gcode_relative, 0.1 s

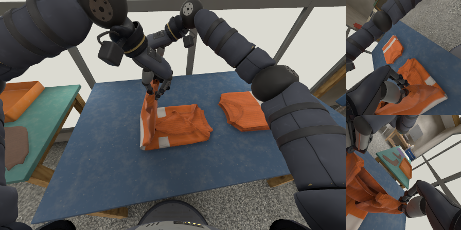R 619 89 1088, 22 24 -94, -17 96 21, 0, tips 13 37 125, 23 47 125, 7 50 125, -10 43 56, -22 41 51. L 430 56 1089, 14 23 -96, -16 96 21, 0, tips 15 -38 124, 25 -52 126, 7 -54 126, -10 -43 56, -22 -42 51. Base. Head 0 48. Camera 129 1 1326, 67 0 -74, 0 -100 0

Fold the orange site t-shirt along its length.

T1 G91 G1 X2.1 Y-13.9 Z-5.5 A1.2 B0.2 C0.0 S0.0
T2 G91 G1 X2.4 Y-13.8 Z-5.2 A1.2 B0.5 C0.1 S0.0
